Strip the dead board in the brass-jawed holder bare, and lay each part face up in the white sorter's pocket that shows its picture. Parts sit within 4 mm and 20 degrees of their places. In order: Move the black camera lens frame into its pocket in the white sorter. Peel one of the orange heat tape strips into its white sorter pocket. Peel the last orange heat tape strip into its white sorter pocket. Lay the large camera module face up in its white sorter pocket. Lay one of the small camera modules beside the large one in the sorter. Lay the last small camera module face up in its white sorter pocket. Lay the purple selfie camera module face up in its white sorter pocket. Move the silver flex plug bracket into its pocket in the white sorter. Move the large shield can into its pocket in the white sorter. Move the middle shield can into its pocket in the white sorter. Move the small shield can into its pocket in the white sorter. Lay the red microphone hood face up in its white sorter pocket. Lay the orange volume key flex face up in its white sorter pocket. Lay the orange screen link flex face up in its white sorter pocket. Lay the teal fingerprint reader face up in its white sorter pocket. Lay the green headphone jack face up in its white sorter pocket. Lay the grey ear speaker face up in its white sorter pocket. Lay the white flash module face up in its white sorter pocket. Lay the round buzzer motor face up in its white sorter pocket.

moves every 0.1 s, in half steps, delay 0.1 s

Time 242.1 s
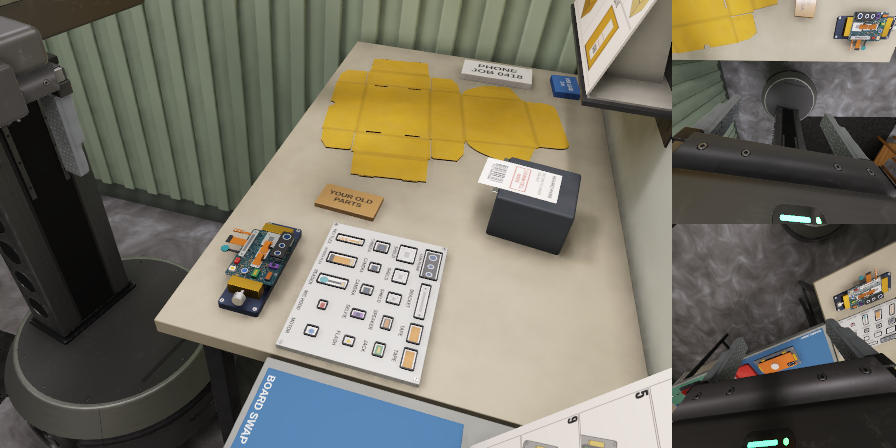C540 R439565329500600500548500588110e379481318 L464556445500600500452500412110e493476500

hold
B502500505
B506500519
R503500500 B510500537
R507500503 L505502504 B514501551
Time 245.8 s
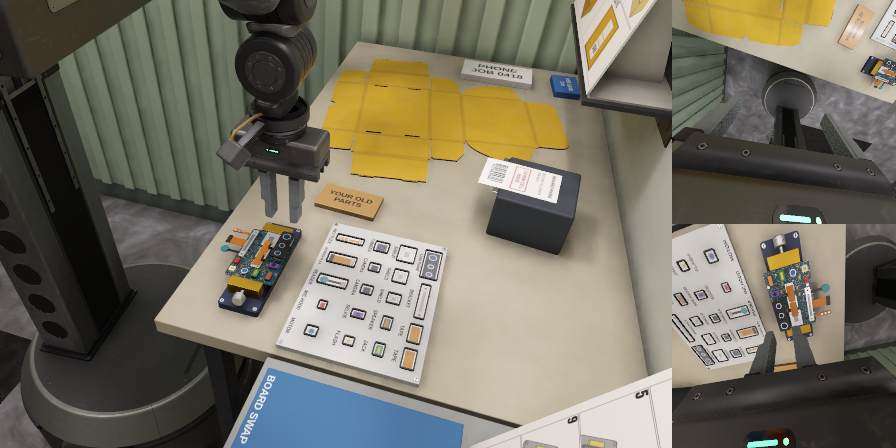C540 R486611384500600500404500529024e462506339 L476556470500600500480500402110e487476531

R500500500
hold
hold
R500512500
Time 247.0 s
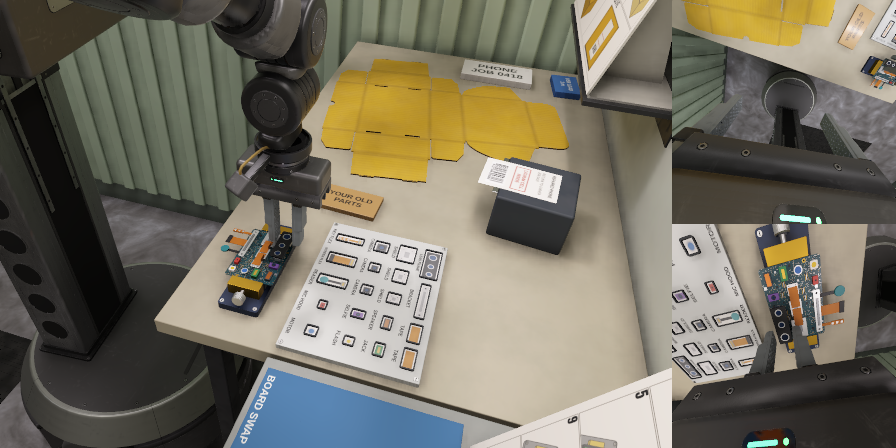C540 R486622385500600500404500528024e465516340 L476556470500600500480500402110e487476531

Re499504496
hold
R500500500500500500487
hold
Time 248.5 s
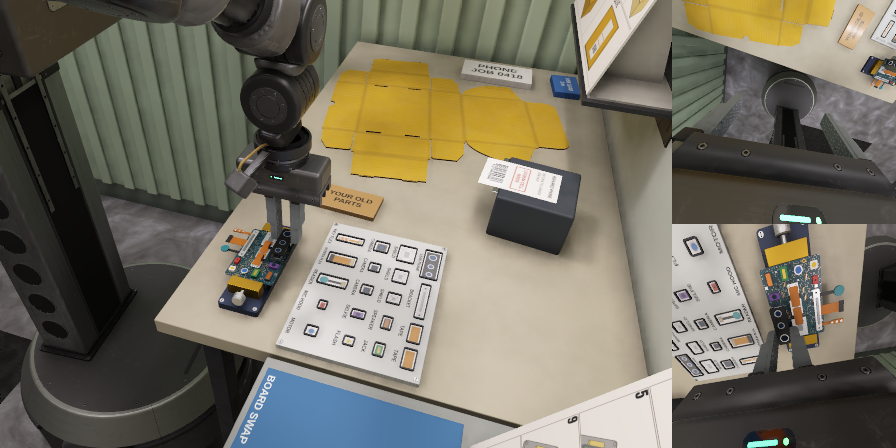C540 R487621385500600500404500528018e465516340 L476556470500600500480500402110e487476531

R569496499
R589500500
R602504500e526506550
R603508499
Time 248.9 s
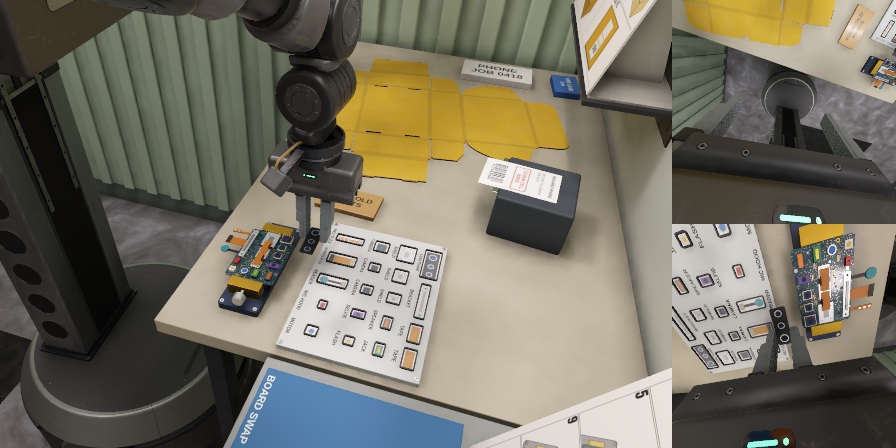C540 R501620385500600500404500528019e469517347 L476556470500600500480500402110e487476531

R603510499
R600512499
R602514498
R599518497e529554588
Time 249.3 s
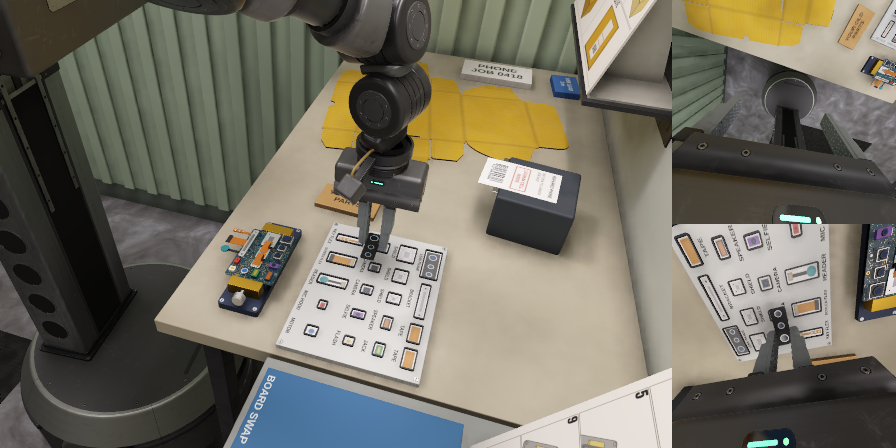C540 R519622384500600500404500528018e474521356 L476556470500600500480500402110e487476531

R582516497e521562584
R563512499e517558581
R539508499
R520506500
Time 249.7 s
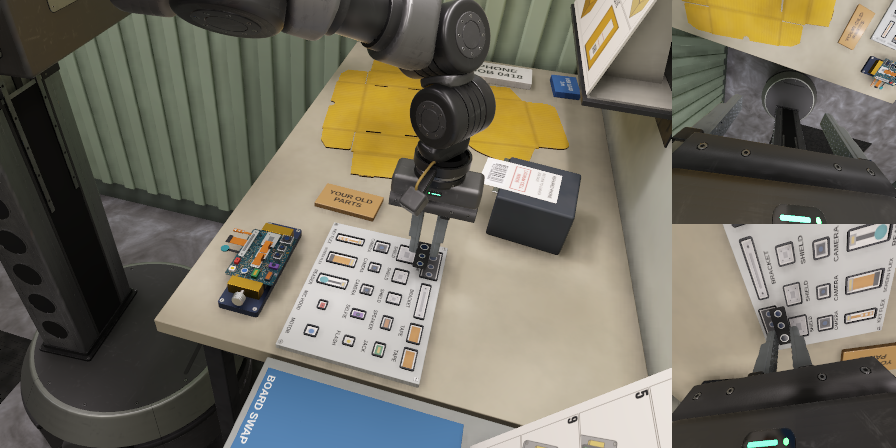C540 R536625384500600500404500528018e478532373 L476556470500600500480500402110e487476531

R507504500
hold
hold
hold
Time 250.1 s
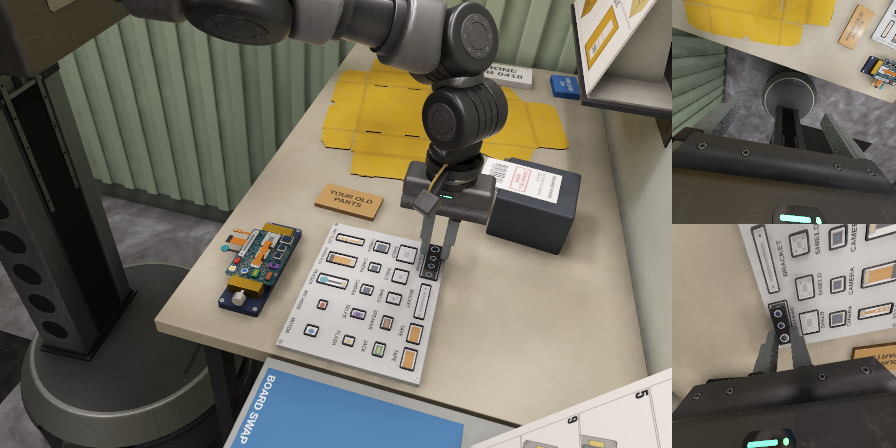C540 R539626384500600500404500528018e479535379 L476556470500600500480500402110e487476531

hold
R499506498
R499512498
R500514500
R500508500500500500510
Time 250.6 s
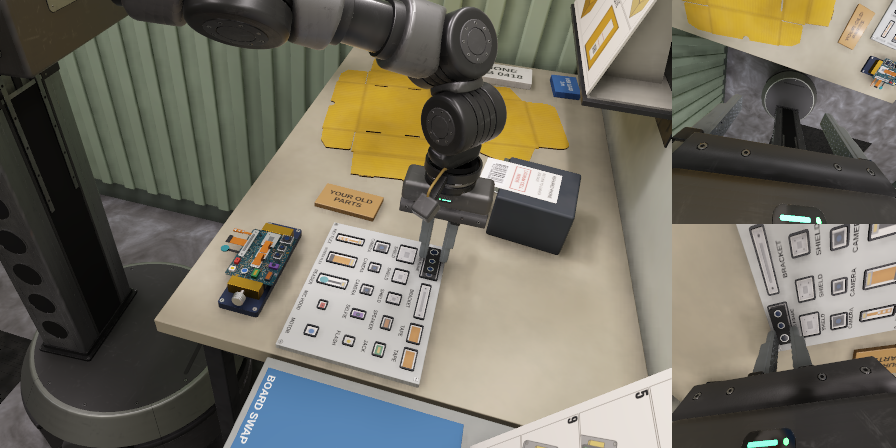C540 R539627384500600500404500528018e479536379 L476556470500600500480500402110e487476531

R500502500500500500506
hold
R500500500
hold
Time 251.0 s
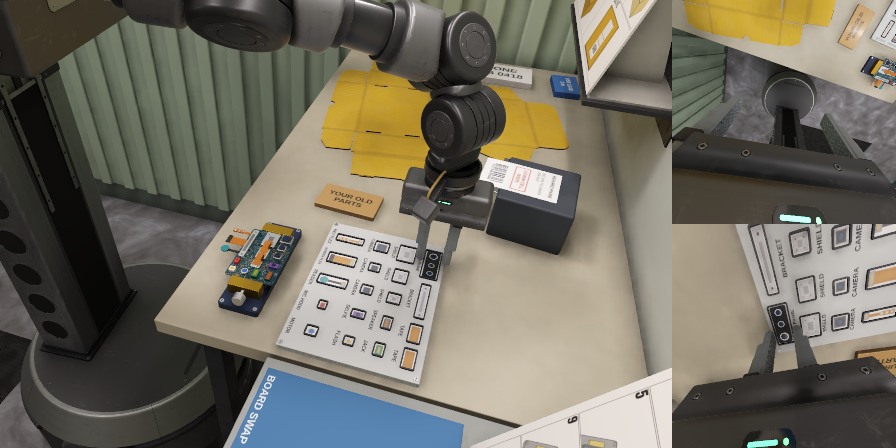C540 R539628384500600500404500528024e479537379 L476556470500600500480500402110e487476531

hold
R500498500
R498492501
R494484499
R479478498
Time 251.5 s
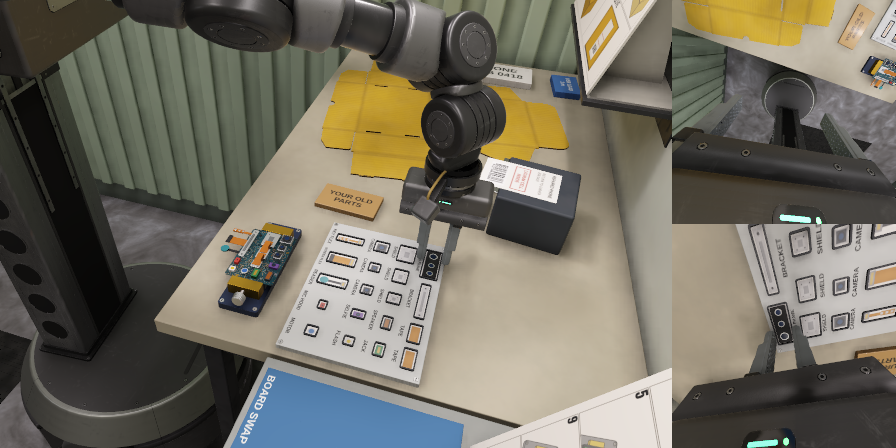C540 R539627384500600500404500528024e479536379 L476556470500600500480500402110e487476531

R459476498501500502484
R429474497
R404474498
R389478497502500499500
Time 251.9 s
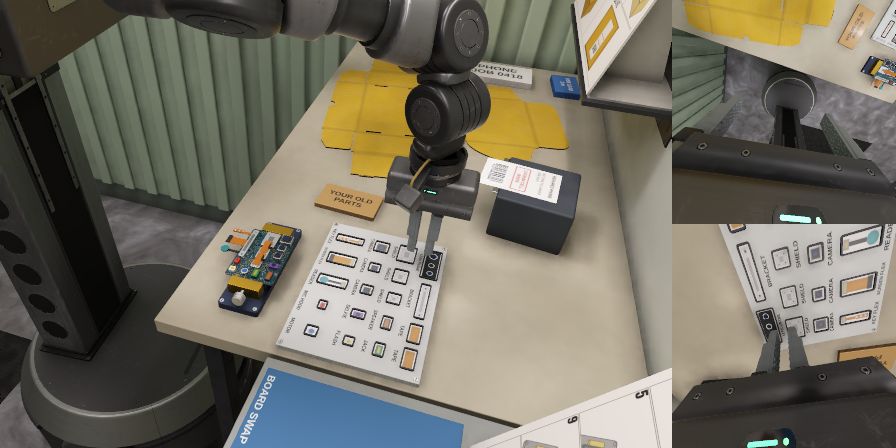C540 R529623384500600500404500528006e475527360 L476556470500600500480500402110e487476531

R384484497
R383490496
R384494497
R383498499
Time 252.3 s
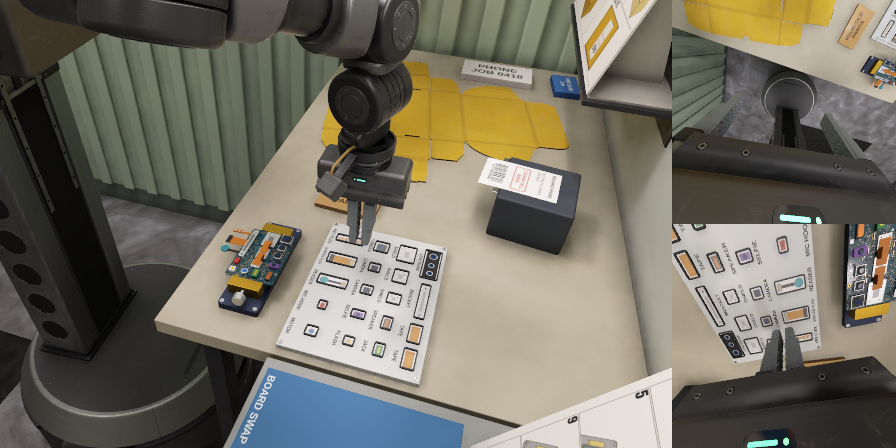C540 R509619383501600500404501528006e469525344 L476556470500600500480500402110e487476531

R386502499
R402506497
R426508497500500503500e483502473
R454508498e492500489
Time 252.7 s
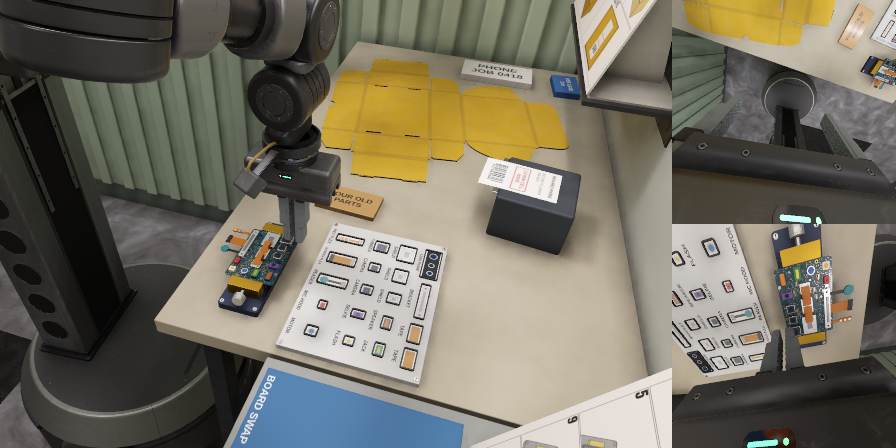C540 R486619383501600501404501528006e461525332 L476556470500600500480500402110e487476531

R474506499
R488504501
R496502501
hold
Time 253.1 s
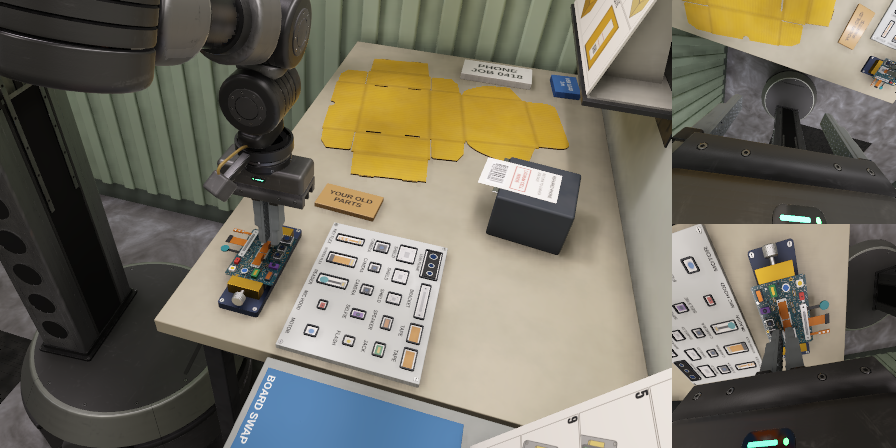C540 R481620382500600500404500528006e461525331 L476556470500600500480500402110e487476531

hold
hold
R500506500
R500512500
R499512498
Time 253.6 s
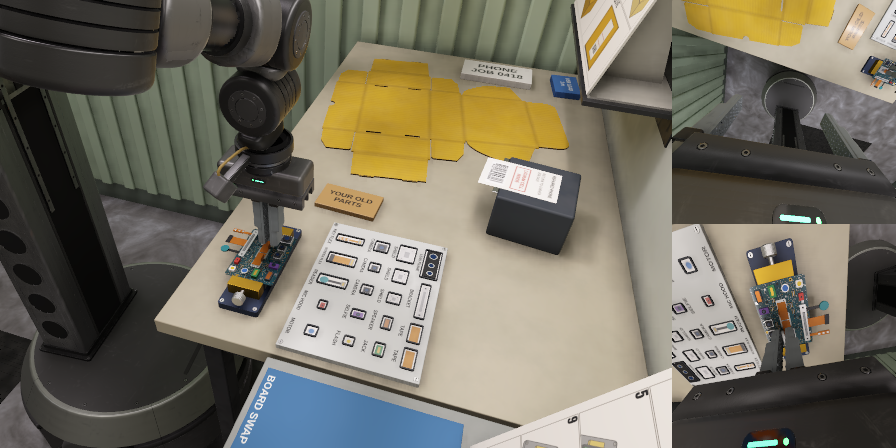C540 R481622383500600500404500528006e461526332 L476556470500600500480500402110e487476531

hold
R500502500
hold
R500502500500500500494
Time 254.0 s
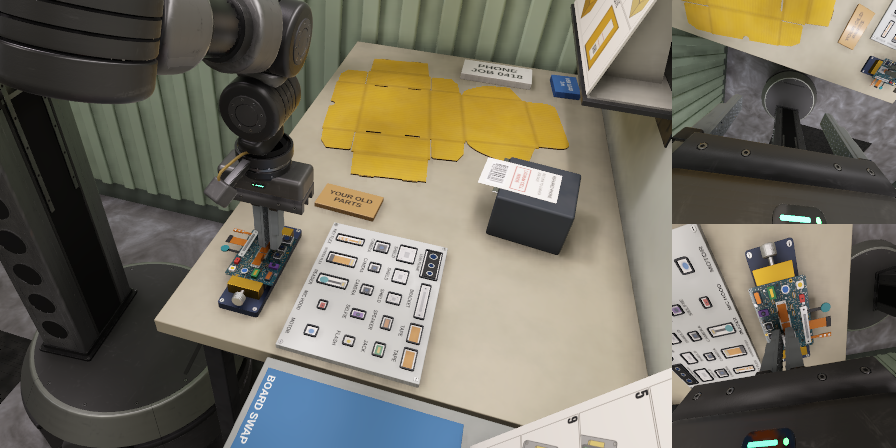C540 R481622382500600500404500528006e461527332 L476556470500600500480500402110e487476531

hold
hold
hold
R500500500
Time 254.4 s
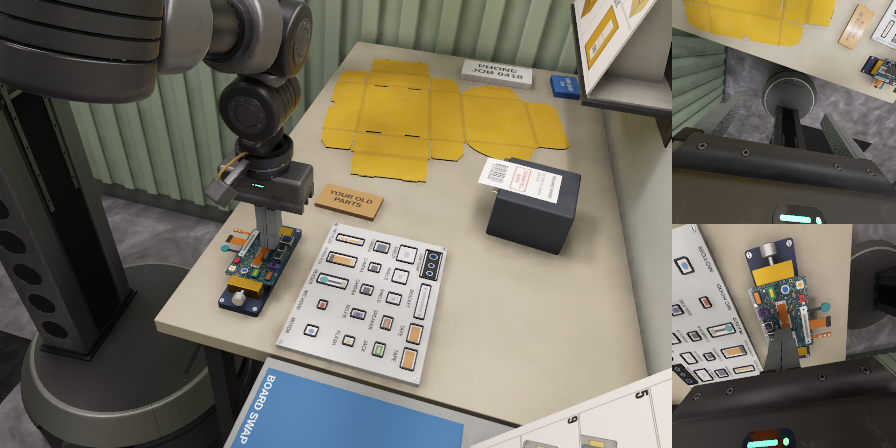C540 R481623382500600500404500528000e461527332 L476556470500600500480500402110e487476531

hold
R500498500
R500496500
R500492500
R502488499
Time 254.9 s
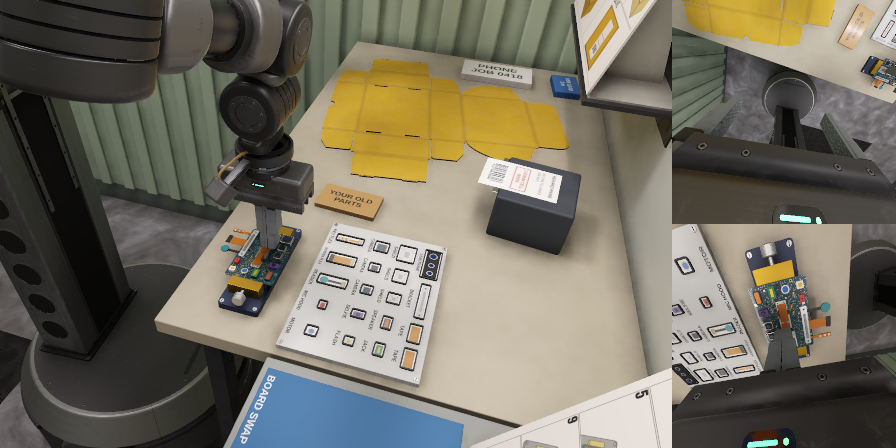C540 R481622382500600500404500528000e461527332 L476556470500600500480500402110e487476531

R511486492
R529488482
R553494467
R575498453
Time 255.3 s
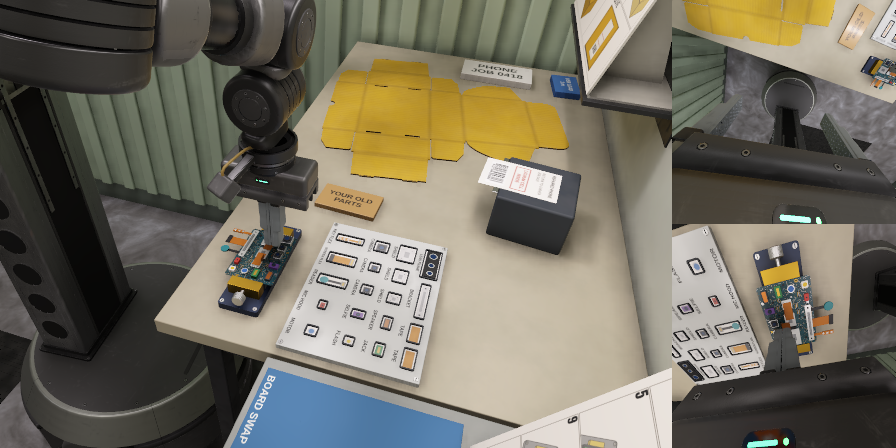C540 R483620381500600500404500528000e460525331 L476556470500600500480500402110e487476531

R591502441e504494505
R596506438
R597508440
R597512440
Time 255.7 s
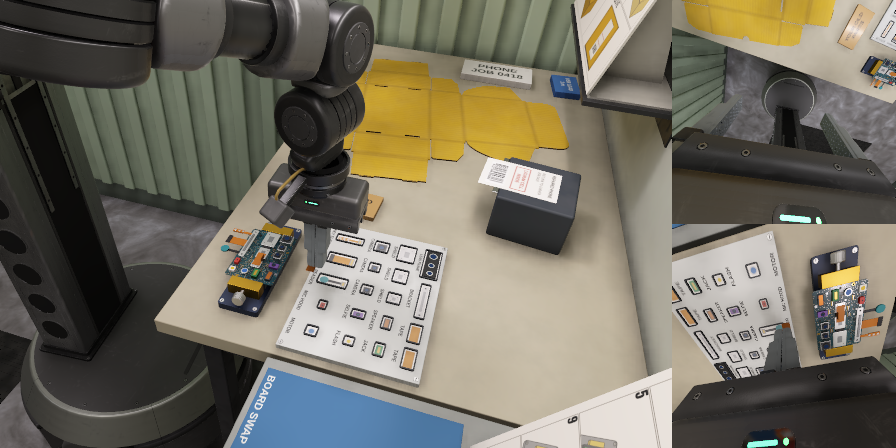C540 R502620369500600501404499528000e462525333 L476556470500600500480500402110e487476531

R597514440
R596516438
R587516447
R572514456
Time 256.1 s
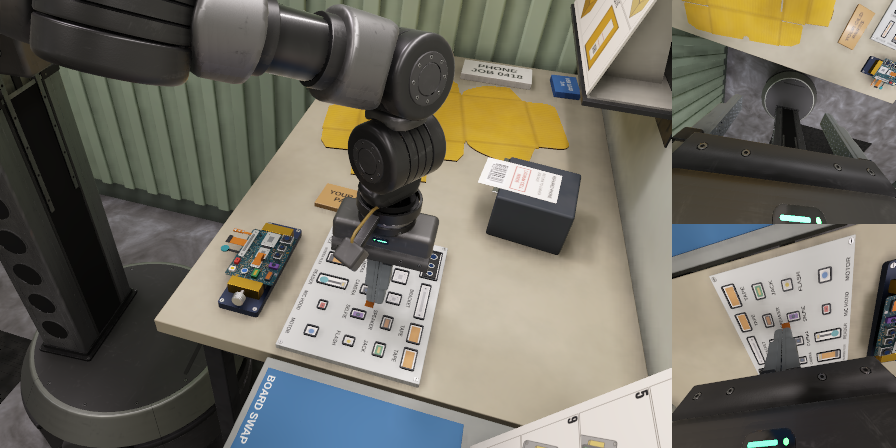C540 R519623358499600501404499528000e466528340 L476556470500600500480500402110e487476531

R550510471
R529508482
R513506493
hold
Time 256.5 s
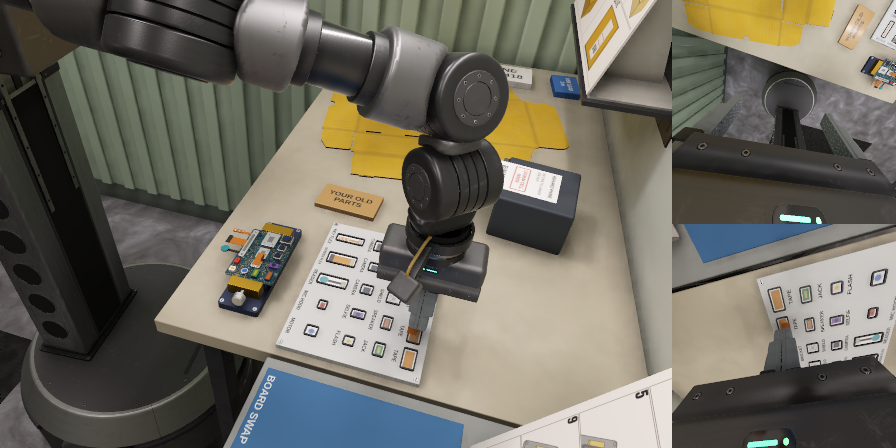C540 R530625351500600501404500528000e472533351 L476556470500600500480500402110e487476531

hold
hold
R500506500
R500512500
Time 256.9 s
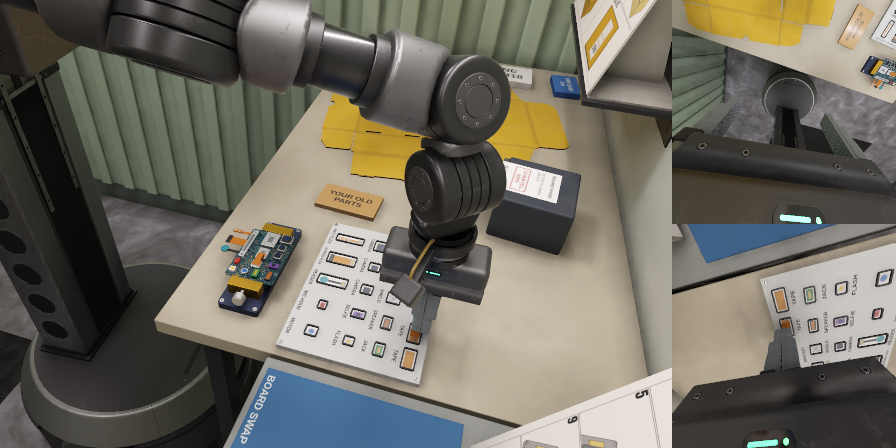C540 R530625351500600500404500528000e472533351 L476556470500600500480500402110e487476531

R500514500
R500510500500500500510
R500504500500500500508
hold
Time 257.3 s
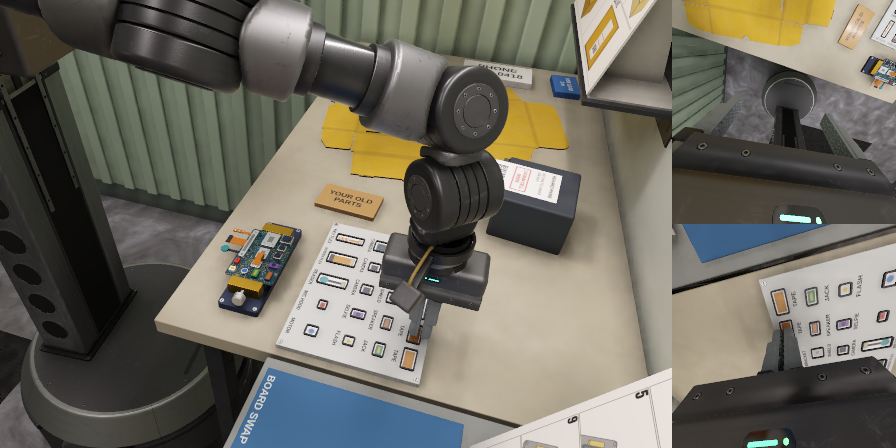C540 R530628351500600500404500528010e472535352 L476556470500600500480500402110e487476531

hold
R500498500
R498492501
R496484501
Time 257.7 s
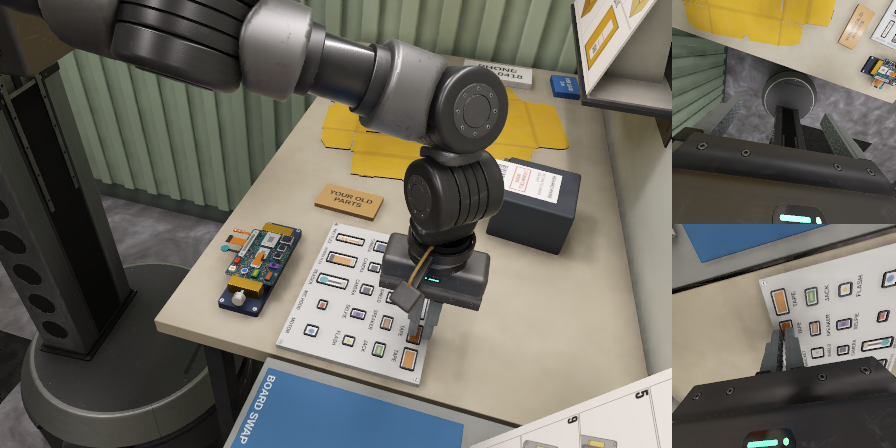C540 R530628351500600500404500528006e472535352 L476556470500600500480500402110e487476531

R481478509
R463476517e478466449
R436476531e466460429
R413476541e456462423
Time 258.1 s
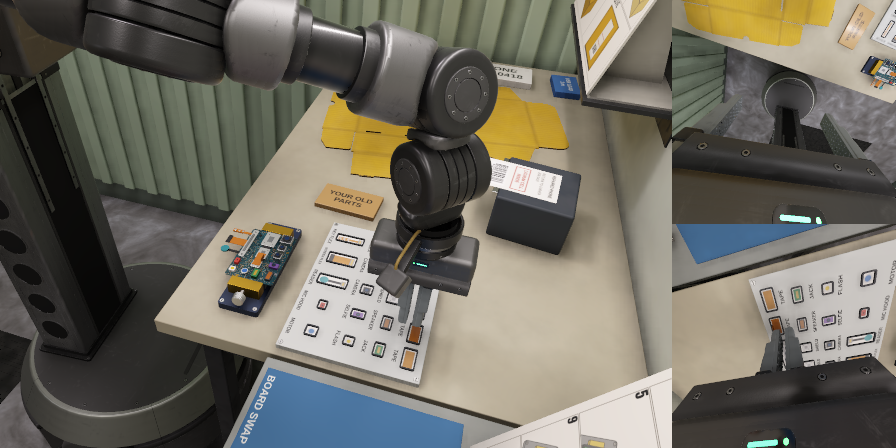C540 R526623353500600500404500528006e470531346 L476557470500600500480500402110e487476531

R402480549
R398486550
R397492552
R396496551
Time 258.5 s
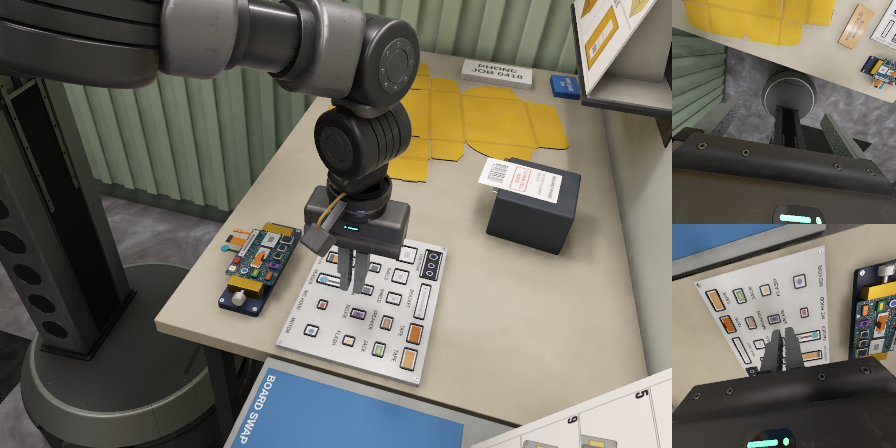C540 R504620364501600500404501528006e460525330 L476556470500600500480500402110e487476531

R396498551e478496474
R399500548
R416502541
R436506531
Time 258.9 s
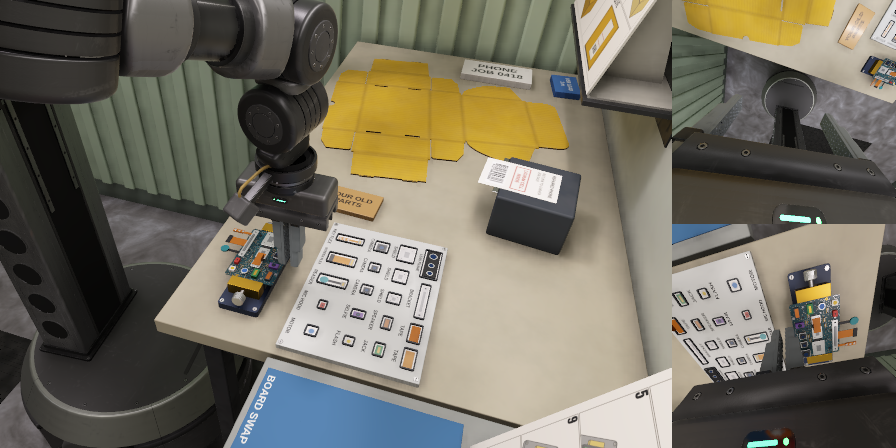C540 R487619373501600500404501528006e457524327 L476556470500600500480500402110e487476531

R458508521
R477508512
hold
hold
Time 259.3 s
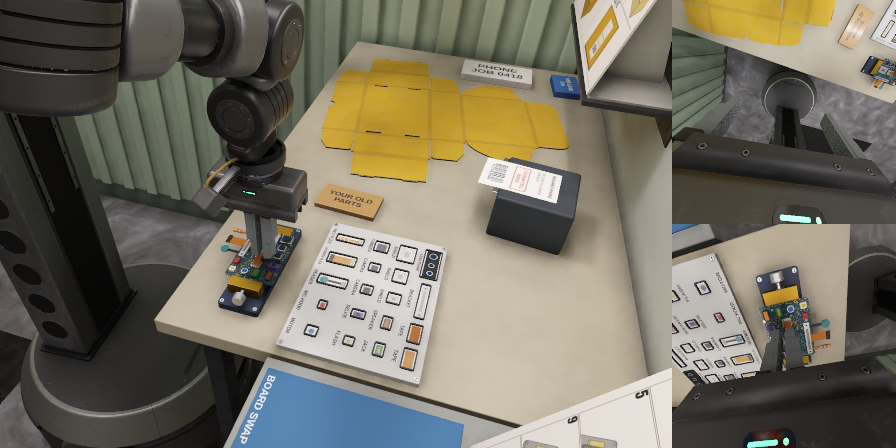C540 R479621376500600500404500528006e456526326 L476556470500600500480500402110e487476531

hold
R498506501
R498510501
R500510500
R500506500
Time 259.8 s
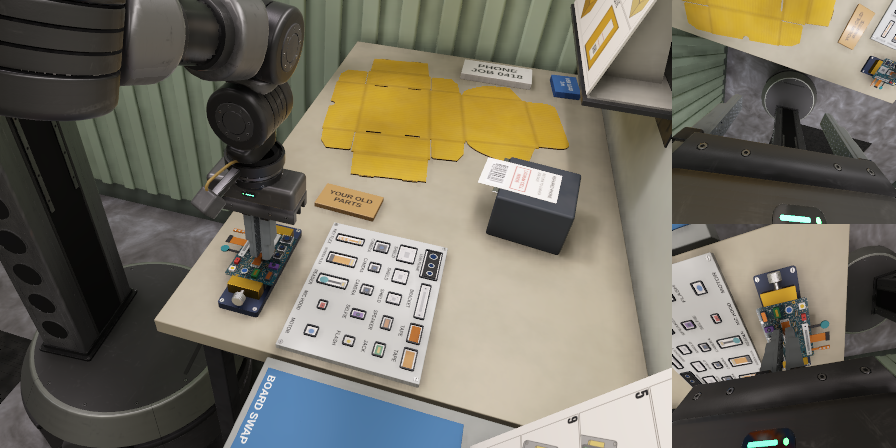C540 R479622376500600500404500528006e457527326 L476556470500600500480500402110e487476531

R500504500
hold
hold
R500500500500500500494
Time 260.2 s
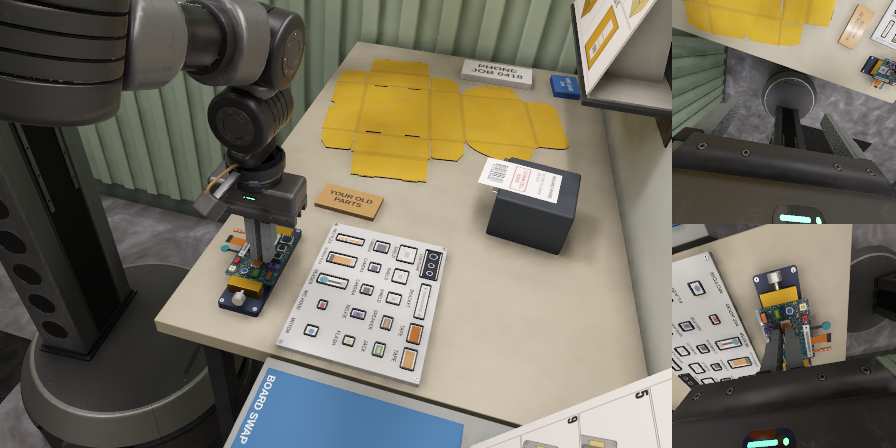C540 R479623376500600500404500528006e457528326 L476556470500600500480500402110e487476531

hold
hold
hold
hold
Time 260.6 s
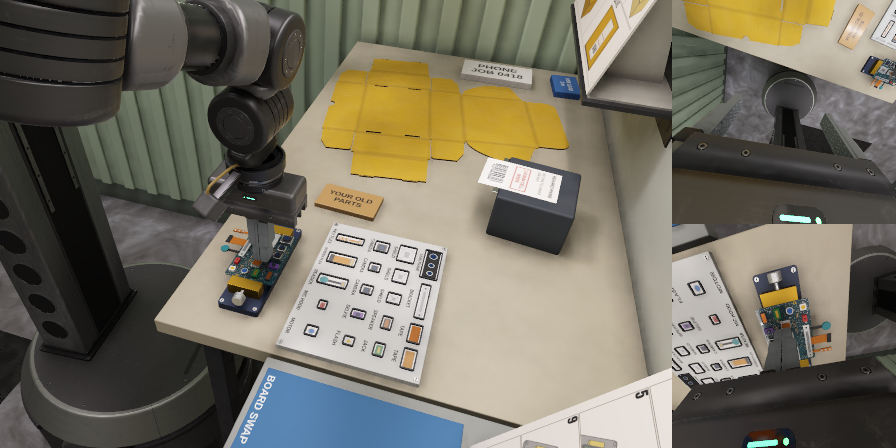C540 R479623376500600500404500528000e457528326 L476556470500600500480500402110e487476531

hold
R500498500
R500496500
R500494500
R500490500
R505486496
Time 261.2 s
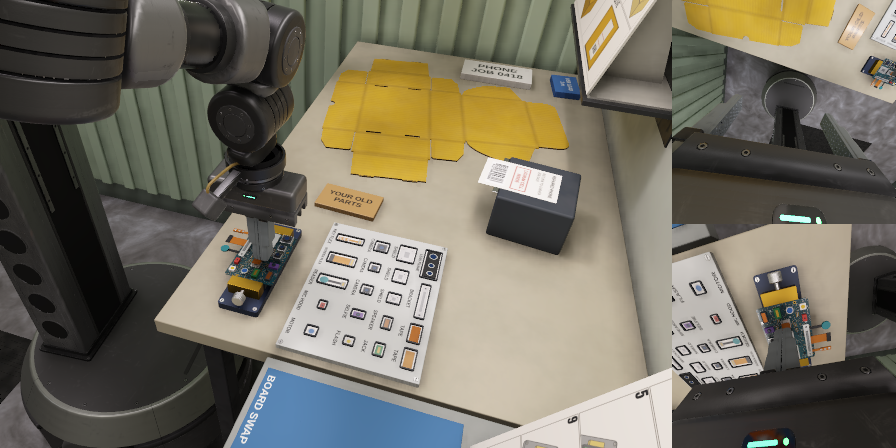C540 R479622376500600500404500528000e457527326 L476556470500600500480500402110e487476531

R519488486
R539492472
R564498456
R584500442e502490503
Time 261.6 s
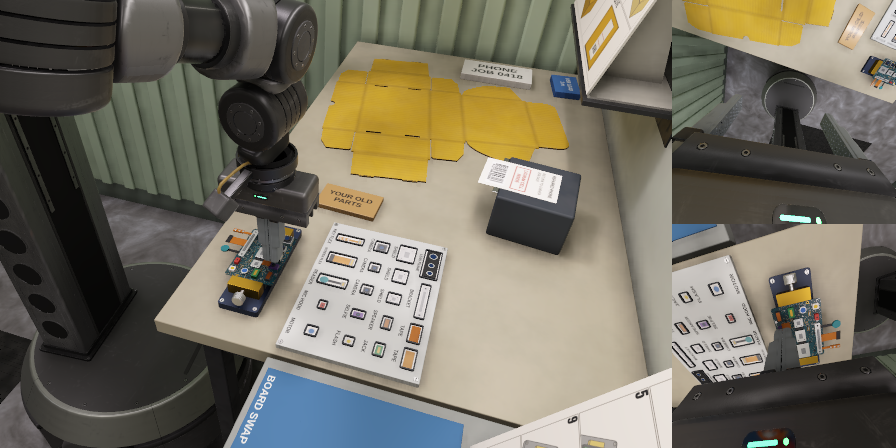C540 R484620373500600500404500528000e456526325 L476556470500600500480500402110e487476531

R593504435
R594506432
R592510433
R592512433
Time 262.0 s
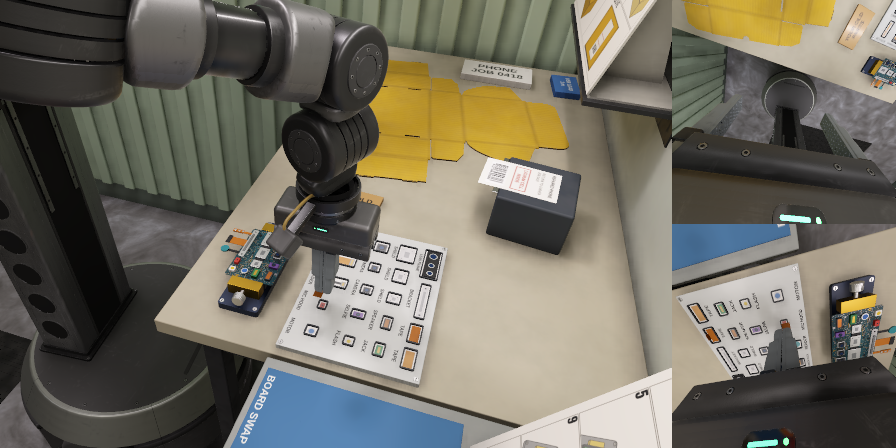C540 R502621360499600501404499528000e457525327 L476556470500600500480500402110e487476531

R595516433
R592516436
R577514446
R558512458
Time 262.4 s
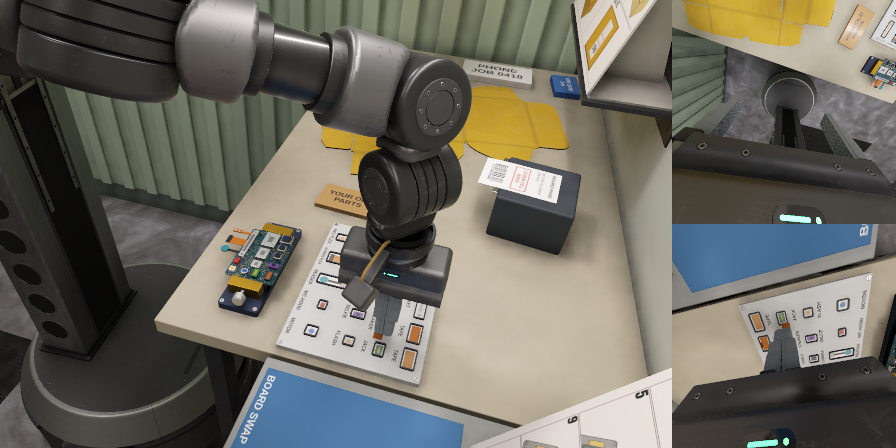C540 R521624346499600501404499528000e464529336 L476556470500600500480500402110e487476531

R536508474
R519506486
hold
hold
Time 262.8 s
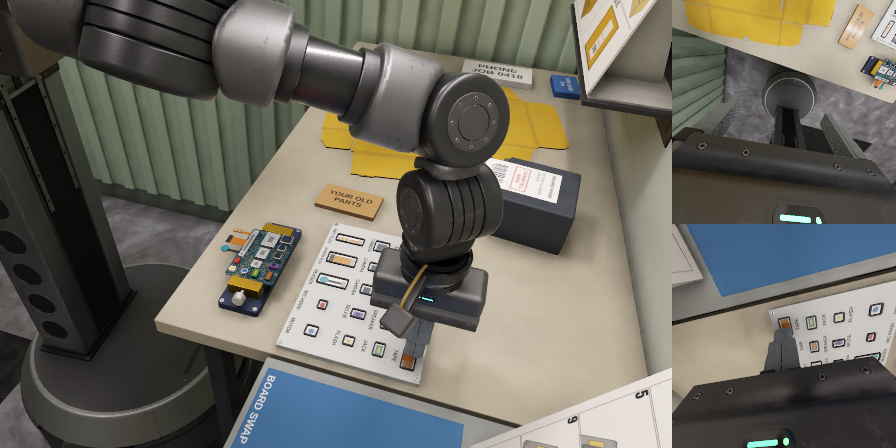C540 R527625342500600501404500528000e469533345 L476556470500600500480500402110e487476531

R500502500
hold
hold
R500506500
